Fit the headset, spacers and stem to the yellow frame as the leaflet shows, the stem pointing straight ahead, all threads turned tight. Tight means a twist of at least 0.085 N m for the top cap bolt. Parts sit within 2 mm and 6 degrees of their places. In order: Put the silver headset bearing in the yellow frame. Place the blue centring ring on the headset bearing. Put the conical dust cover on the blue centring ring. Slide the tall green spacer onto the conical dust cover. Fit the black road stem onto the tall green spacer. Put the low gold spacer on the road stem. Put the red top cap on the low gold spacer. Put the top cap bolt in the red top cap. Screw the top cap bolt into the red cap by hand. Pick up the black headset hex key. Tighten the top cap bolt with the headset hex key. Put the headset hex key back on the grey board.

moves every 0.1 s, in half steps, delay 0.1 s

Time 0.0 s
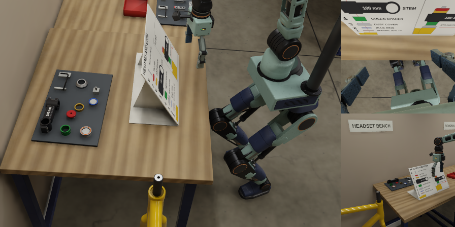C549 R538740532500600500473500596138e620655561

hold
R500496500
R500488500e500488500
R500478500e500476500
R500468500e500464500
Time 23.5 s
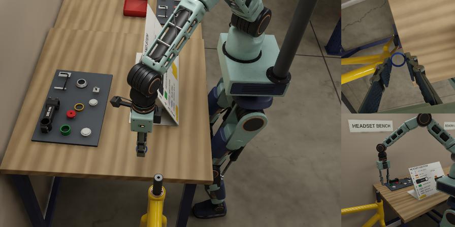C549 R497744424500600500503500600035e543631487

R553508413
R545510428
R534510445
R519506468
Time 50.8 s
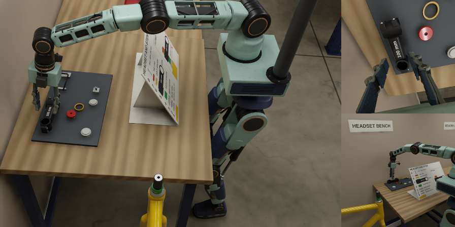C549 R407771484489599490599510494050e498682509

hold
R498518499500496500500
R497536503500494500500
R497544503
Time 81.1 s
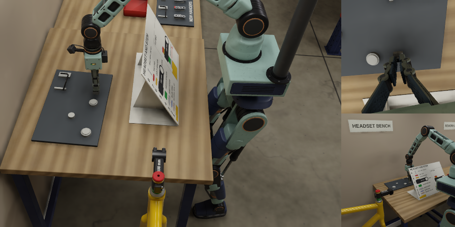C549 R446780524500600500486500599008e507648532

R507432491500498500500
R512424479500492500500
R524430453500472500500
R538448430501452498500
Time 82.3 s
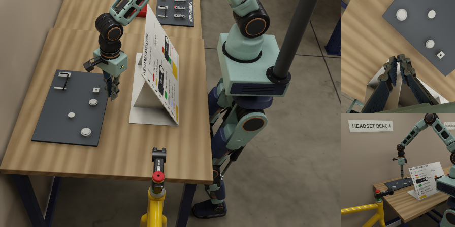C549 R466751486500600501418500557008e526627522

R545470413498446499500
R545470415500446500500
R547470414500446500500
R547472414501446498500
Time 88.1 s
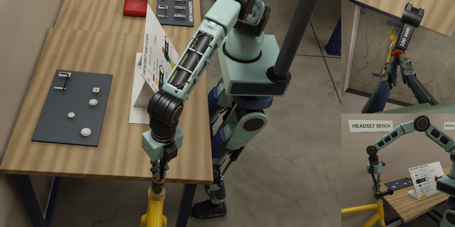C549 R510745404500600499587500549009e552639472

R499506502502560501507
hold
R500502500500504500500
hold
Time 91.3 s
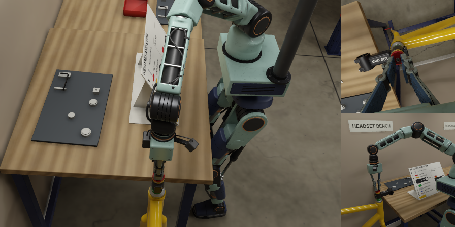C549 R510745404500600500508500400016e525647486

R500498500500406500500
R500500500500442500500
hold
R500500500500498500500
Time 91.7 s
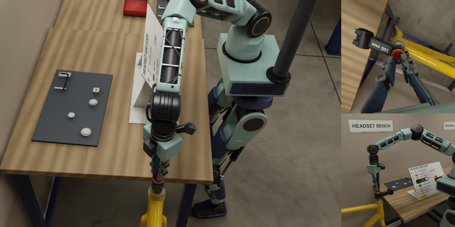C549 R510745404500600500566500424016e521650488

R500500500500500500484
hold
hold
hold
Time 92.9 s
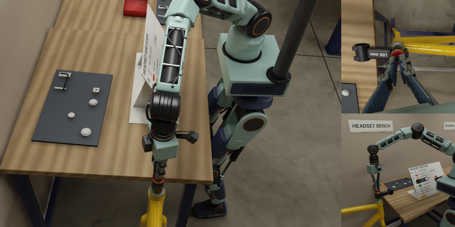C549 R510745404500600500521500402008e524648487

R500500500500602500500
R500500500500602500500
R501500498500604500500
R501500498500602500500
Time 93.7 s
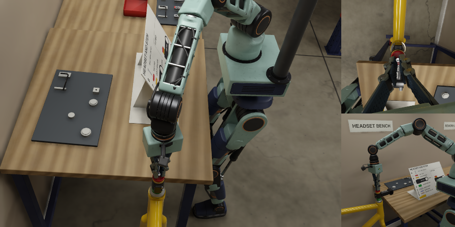C549 R510745404500600500402500479008e534642482

R499500498500604500500
R499502498500604500500
R499502498500604500500
R497502497500604500500
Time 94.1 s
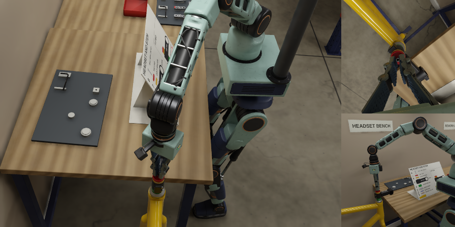C549 R510745404500600500411500545008e539640480

R497502497499602502500
R497502497499602502500
R496502499500602500500
R496502499500602500500
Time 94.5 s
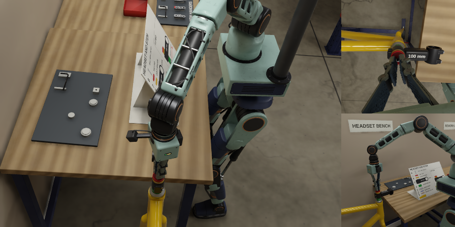C549 R510745404500600500478500598008e544639477

R498502499502602501500
R498502499502602501500
R498502501501600502500
R498502501501604502500
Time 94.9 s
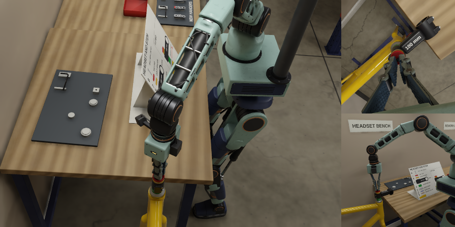C549 R510745404501600500544500590008e549639474

R498502501500604500500
R499502502500604500500
R499502502502602501500
R499504502502604501500
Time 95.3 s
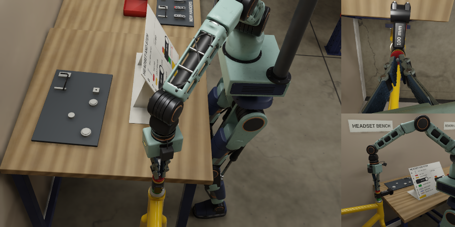C549 R510745404500600499597500523008e554639471

R501504502502594501510
R501504502502558499508
hold
R500498500500504500500
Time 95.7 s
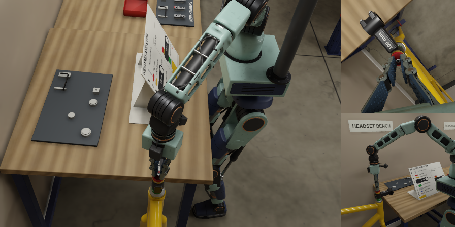C549 R510745404500600500592500460016e558640469

R500498500
hold
hold
hold
R501500498500456500500
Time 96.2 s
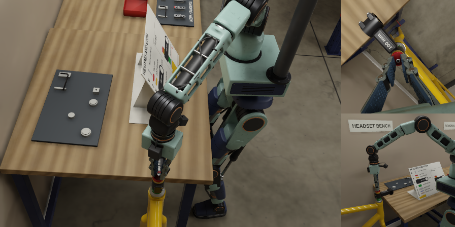C549 R510745404500600500591500458016e558640469

R500500500499412502500
R500500500499400502500
R500498500500400500500
R500500500500398500500
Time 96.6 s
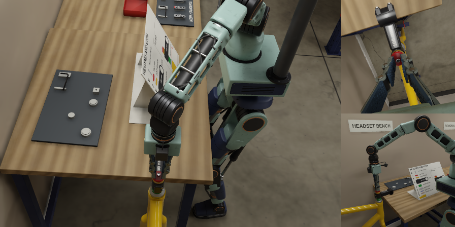C549 R510745404499600500600501509016e555639471

R500500500500398500500
R500500500500398500500
R498500499500398500500
R498500501500398500500
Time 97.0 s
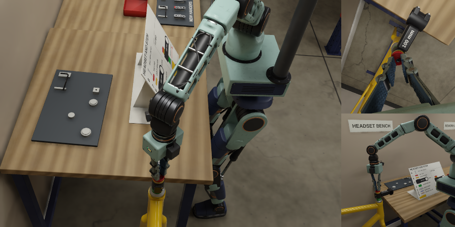C549 R510745404499600500565500576016e550639473

R500500500500396500500
R500500500500398500500
R500500500501398498500
R500500500501398498500
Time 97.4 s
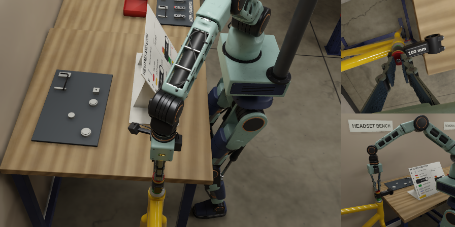C549 R510745404499600500493500600016e545639476

R500500500500400500500
R500500500500400500500
R500500500500396500500
R500500500500398500500
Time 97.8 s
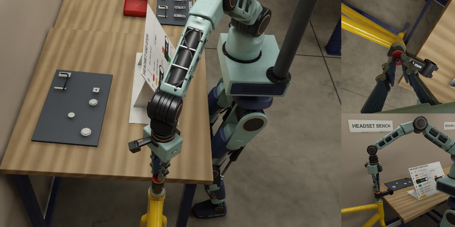C549 R510745404500600500432500574016e540640479

R500500500500400500500e470508519
R500500500500398500500
R498500501500398500500
R500500500500400500500
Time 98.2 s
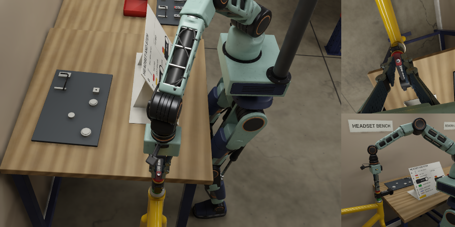C549 R510745404500600500400500494016e534642482

R500500500500398500500
R500500500500398500500
R500500500500398500500
R500500500500398500500
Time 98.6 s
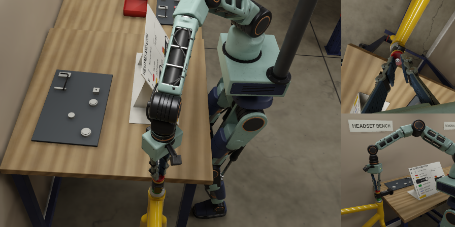C549 R510745404500600500432500426016e529644484

R500500500500398500500
R498500499500398500500
R500500500500398500500
R500500500500398500500
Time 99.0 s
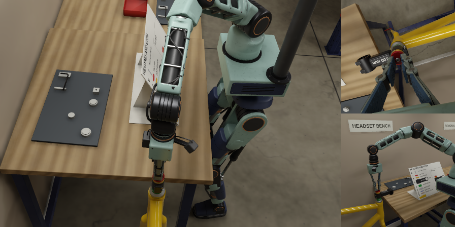C549 R510745404500600500503500400016e525647486

R500500500500404500500
R500500500500442500500
R500500500500480500500
hold
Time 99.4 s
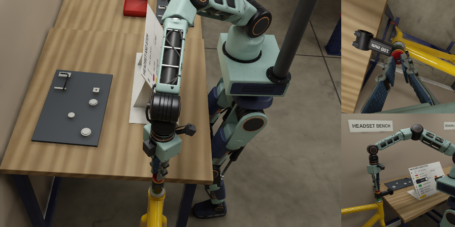C549 R510745404500600500562500422016e522650488

R499500502500500500484
hold
R500500500
hold
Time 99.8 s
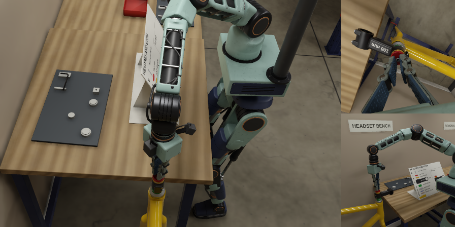C549 R510745404500600500564500423009e522650488

hold
hold
R498500501500508500500
R498500501500544500500
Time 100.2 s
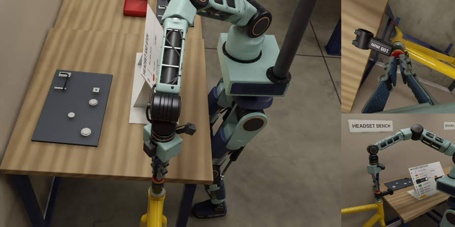C549 R510745404500600500564500423009e521650488

R498500501500582500500
R499500502500600500500
R500500500500602500500e517486492
R500500500500602500500
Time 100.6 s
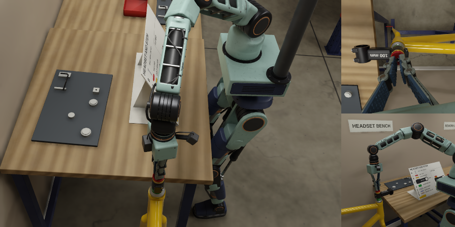C549 R510745404500600500517500401009e524647487

R500500500500602500500
R500500500500604500500
R500500500500602500500
R499500498500604500500
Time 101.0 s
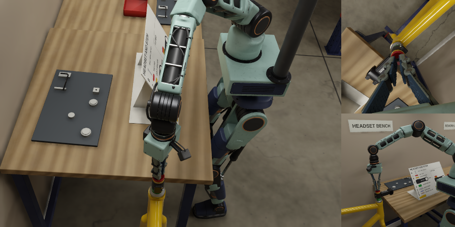C549 R510745404500600500443500418009e529644485

R499500498500604500500
R499500498500602500500
R499500498500602500500
R499500498500604500500
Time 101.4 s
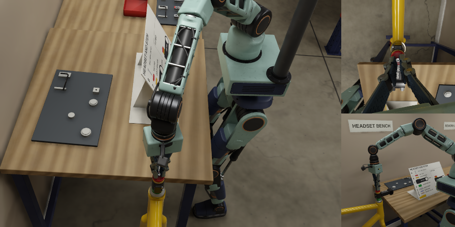C549 R510745404500600500402500482009e534641482

R499502498500602500500
R499502498500602500500
R499502498500604500500
R499502498500604500500
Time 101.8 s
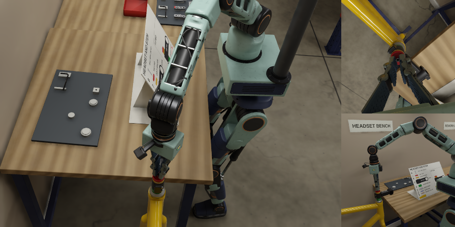C549 R510745404500600500417500556009e539640479

R497502497500602500500
R496502499500602500500
R498502499500602500500
R498502499499604502500
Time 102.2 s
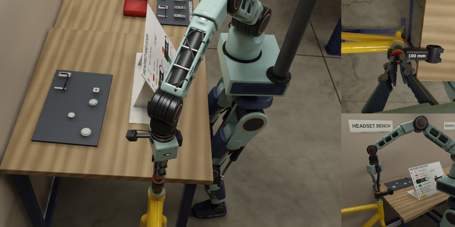C549 R510745404501600500481500598009e544639477

R498502499501602502500
R498502499502604501500
R498502501500604500500
R498502501500602500500
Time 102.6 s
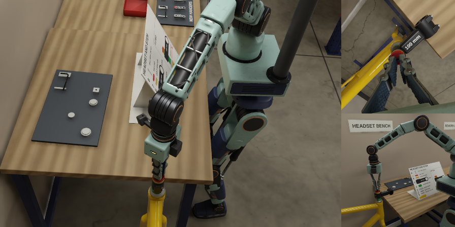C549 R510745404500600500557500582009e549639474

R499502502502602501500
R499504502502602501500
R499504502502602501500
R499504502502602501500
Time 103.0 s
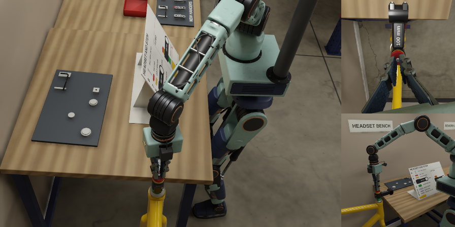C549 R510745404500600500598500519009e554639471

R501504502502596501510
R501504502502558501507
hold
R501500498500502500500
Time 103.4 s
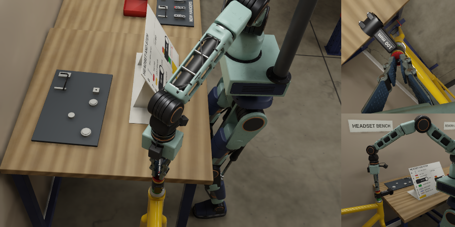C549 R510745404500600500590500456015e559640468

hold
R500500500
hold
hold
R500500500500456500500
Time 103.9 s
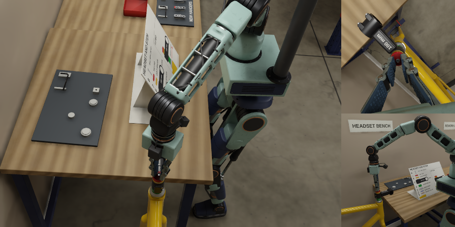C549 R510745404500600500589500455016e559640468

R500500500500414500500
R500498500500400500500
R500498500500398500500
R500500500500396500500
